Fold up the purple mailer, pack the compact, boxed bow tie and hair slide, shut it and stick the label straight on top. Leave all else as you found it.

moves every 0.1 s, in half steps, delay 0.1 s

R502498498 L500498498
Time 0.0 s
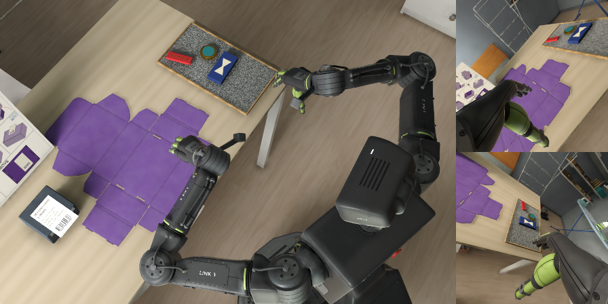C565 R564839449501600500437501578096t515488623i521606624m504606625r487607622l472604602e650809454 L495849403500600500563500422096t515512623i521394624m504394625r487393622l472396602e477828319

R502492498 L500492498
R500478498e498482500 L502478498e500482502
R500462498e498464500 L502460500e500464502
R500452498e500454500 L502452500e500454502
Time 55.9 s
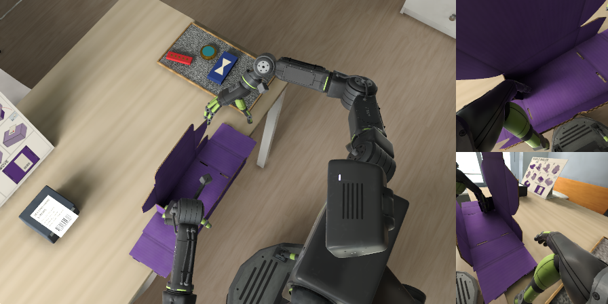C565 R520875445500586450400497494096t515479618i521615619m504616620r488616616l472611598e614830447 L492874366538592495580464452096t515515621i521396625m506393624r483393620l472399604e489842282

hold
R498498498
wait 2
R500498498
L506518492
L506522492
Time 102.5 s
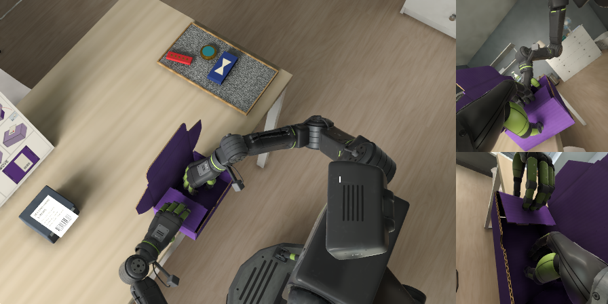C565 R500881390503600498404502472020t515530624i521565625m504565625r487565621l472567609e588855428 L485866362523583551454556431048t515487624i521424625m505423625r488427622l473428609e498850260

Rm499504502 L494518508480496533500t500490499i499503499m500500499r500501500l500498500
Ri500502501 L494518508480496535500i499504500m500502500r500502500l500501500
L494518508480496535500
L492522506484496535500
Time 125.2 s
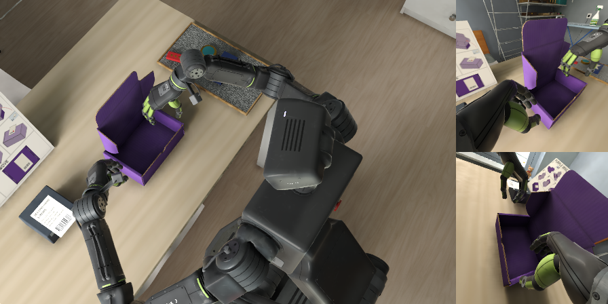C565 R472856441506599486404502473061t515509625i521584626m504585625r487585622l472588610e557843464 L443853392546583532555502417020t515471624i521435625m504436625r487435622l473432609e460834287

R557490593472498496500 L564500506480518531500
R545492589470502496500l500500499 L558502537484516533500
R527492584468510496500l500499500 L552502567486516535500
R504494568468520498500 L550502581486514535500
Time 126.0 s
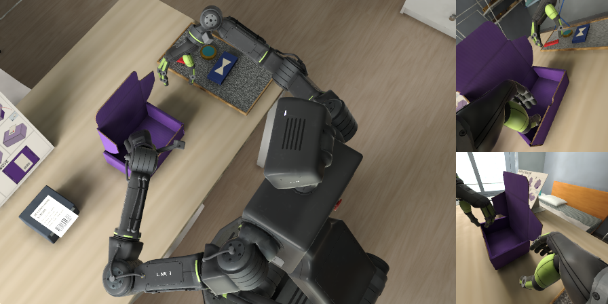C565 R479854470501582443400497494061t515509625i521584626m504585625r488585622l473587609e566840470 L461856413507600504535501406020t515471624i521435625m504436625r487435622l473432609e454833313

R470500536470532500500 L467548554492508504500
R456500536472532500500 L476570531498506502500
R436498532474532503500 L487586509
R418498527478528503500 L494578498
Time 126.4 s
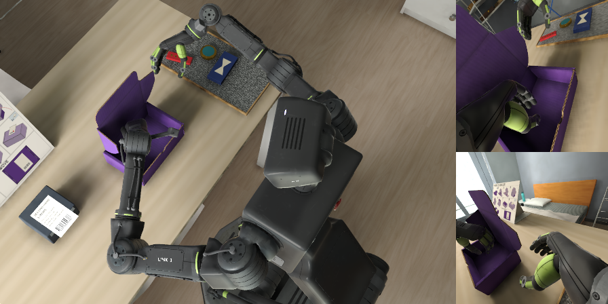C565 R470854478486567427402499518061t515509625i521584626m504585625r488585622l473587609e562840468 L455868424504600498529497404020t515471624i521435625m504435625r487435622l473432609e455833326

R407498523484526505500 L498558496
R414498491490520503500 L500538498
R430498454494512502500 L502528498
R459498454498506502500 L502514496
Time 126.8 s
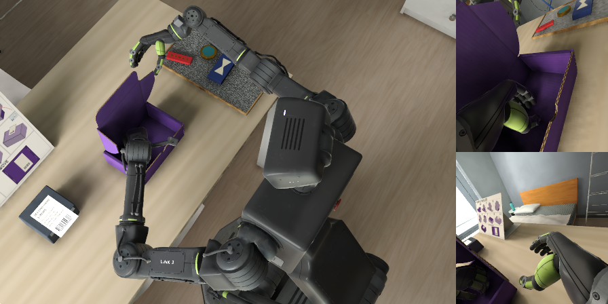C565 R451853479472558423406500534061t515509625i521585626m504585625r488585622l473587609e549835465 L454879424504600499529498404020t515471624i521436625m504436625r487435622l473432609e459839325

R485498477 Lm500498501
R498498496 Li500498501
hold
hold
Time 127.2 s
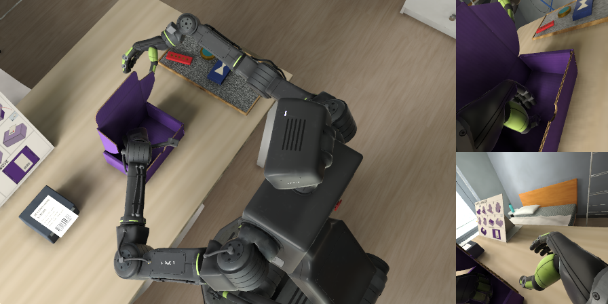C565 R447853475470557424407500536061t515509625i521585626m504585625r488585622l473587609e547837462 L454879424503600500529499404020t515471624i521437625m504436624r487435622l473432609e459840325

Li500497501m499497502
hold
R500498496
L502512494i500496501
Lm500496502
hold
Li501495501
R508496492502500504500
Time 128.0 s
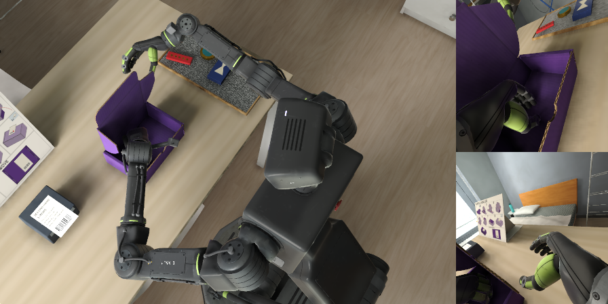C565 R447853474470557424407500536061t515509625i521585626m504585625r488585622l473587609e546837462 L454879424503600500529499404020t515471624i521436625m504436625r487435622l473432609e459840325

R527494479507500516500 Lm500495502
R542494466509500521500
R547498457505500514500 Li501495502m500495503
R537500450502500506500 Lm500495503
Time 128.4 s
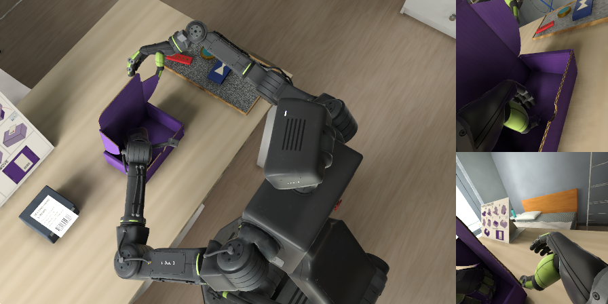C565 R453853470464557426407488536060t514510625i521585626m504585625r488585622l473587609e554845461 L454879424503600500529499404020t515471624i521436625m504436625r487435622l473432609e459840325

R523504445 Li501494502
R509504440t502497500
R495504438t503496500 Li500494501m500494502
R489502447
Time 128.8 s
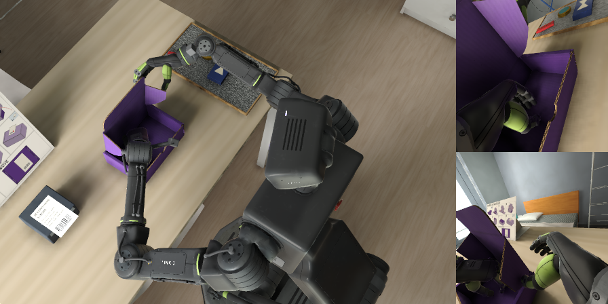C565 R457853459463557427408487536058t513512625i521585626m504585625r488585622l473587609e563853458 L454879424503600500529499404020t515471624i521436626m504436625r487435622l473432609e459840325

R492500469t504495500 Li500493501
hold
Lm499494503
Rt502500500
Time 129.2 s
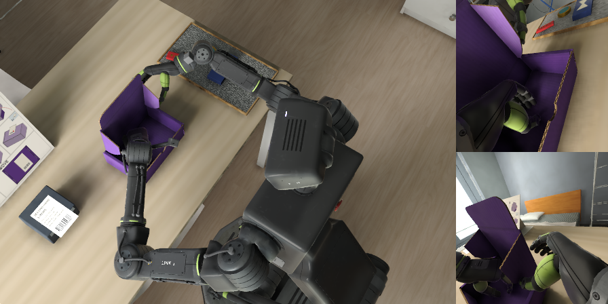C565 R456854453464557426408487536063t515507624i521585626m504585625r488585622l473587609e563855455 L454879424503600500529499404020t515471624i521436625m504435625r487435622l473432609e459840325

R498498496500500498500t500509500i500491500m500490500r500491500l500490500
R491498489498500496500t500512500i500488500m500488500r500488500l500488500
R483498483496500492500t500512500i500488500m500488500r500488500l500488500 Lm500493503
R481498481497502490500t500511500i500487500m500488500r500488500l500488500
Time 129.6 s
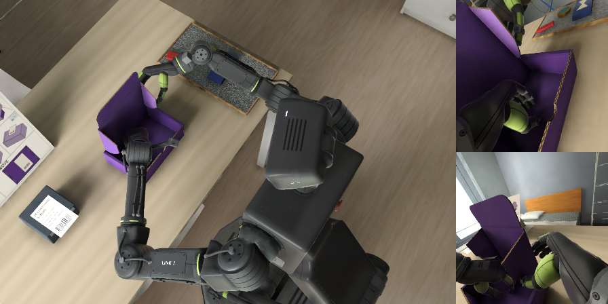C565 R454853452465557426407489536047t515513625i521575626m504576625r488576622l473577609e562854455 L454879424503600500529499404021t515471624i521435625m504435625r487435622l473432609e459840325

R481498483496502492500t500510500i500487500m500488500r500488500l500488500
R483498487496500494500t500497500i500500499m500487500r500488500l500489500
R484498491498500494500t501510498i500495498m500500499r500496500l500498500
R484498491498500494500t503525493i500491496m500500497
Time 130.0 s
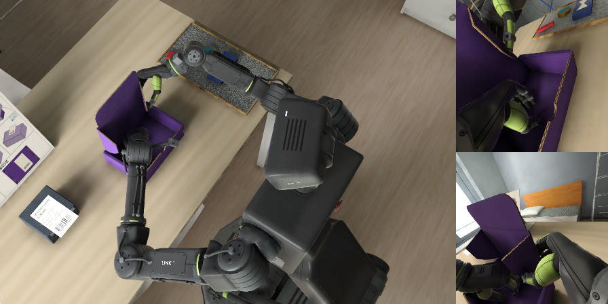C565 R451853449468557424407496536033t514516625i521567625m504563626r487562622l473563609e557852455 L454879424503600500529499404021t515471624i521435625m504436625r487435622l473432609e459840325

R486498493498500494500t505540487i500482494m500499497
R490498497498500496500t504530490i500484495m500495498
R494496500t501519493i499482494m500491498r500495500l500495500 Lm500492503
R496496500t499505499i499485496m500493499r500493500l500493500
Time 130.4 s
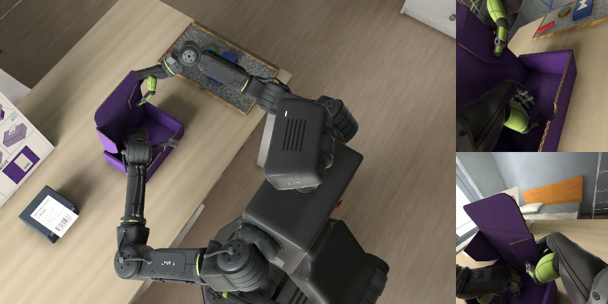C565 R448854449470557424407500536005t517541619i521559623m504561623r487564622l473566609e554851455 L454879424503600500529499404021t515471624i521435625m504435625r487435622l473432609e459840325

R496496498500500498500t500509497i499483495
R496498498t501516493i500482493m500496499
R496500498t502520491
Rt502523490i500483492m500495499r500499500l500498500 Li501496501
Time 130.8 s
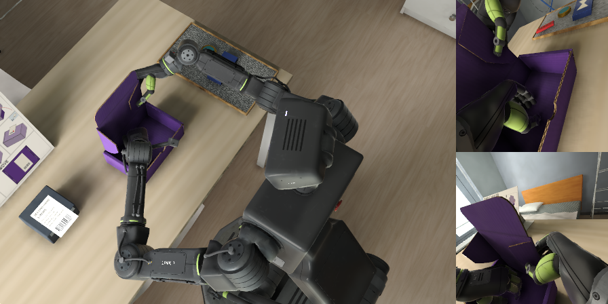C565 R448853449471558424407501536003t515537621i520555623m504555622r487557622l473559609e553850455 L454879424503600500529499404021t515471624i521434625m504435625r487435622l473432609e459840325

Ri499481492m500494499r500496500l500495500 L502512496496500498500
R500500498t501521492i499481493r500495500
Rt500518493i498486495m500495499l500496500
Rt499515495i497489496m500497499 Li500497501
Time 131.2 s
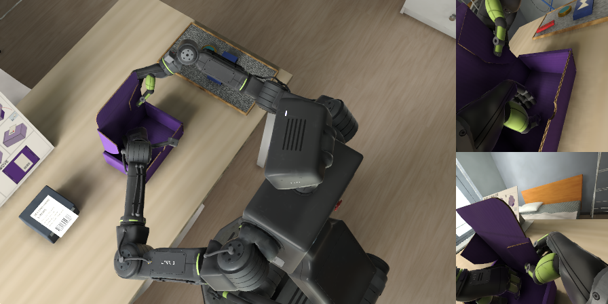C565 R447853449471558424407501537002t516537622i522554624m504554623r487553622l473555609e553850455 L454879424503600500529499404022t515471624i521434626m504435625r487435622l473432609e459839325

Rt499509498i499492497m500499500r500497498
Rt498503499i499495498m501500500r500498499 Lm500493503
Rt498500500i500497499m500501500 Li500498501
R504500500t499501500i500498499r500499500
R514500509500500502500t500501500i500499500m499500500r501500500
R525500523t501500499i500502500m500501500r500502500l500502500 L504514496
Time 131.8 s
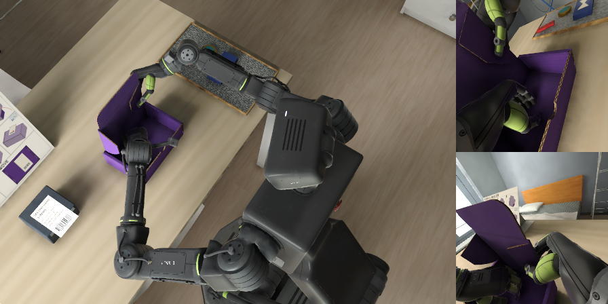C565 R448853449471558424407501536006t515534623i521554625m504554624r487552622l473553609e553850456 L454879424503600500529499404022t515471624i521434626m504435626r487435622l473432609e459839325

R536500544502500502500t501498499i500503500m500503500r500504500l500504500 Li500499500
R541498554t500495500i500508500m500508500r500506499l499509500
R541498558t500494501i500509500m500510501r500510499l500510500 Lm500494503
R533498548t500497501i500508500m500508501 Li500499500
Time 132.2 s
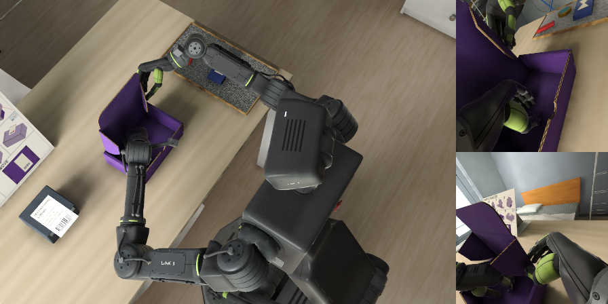C565 R454853457470558424407499536012t515532623i521559625m504558624r487556622l473557609e558850458 L454879424503600500529499404022t515471624i521434626m504435625r487435622l473432609e459840325

R519498525t500499501i500503500r500508500l500507500
Li500499500m500493503
hold
Li500499500
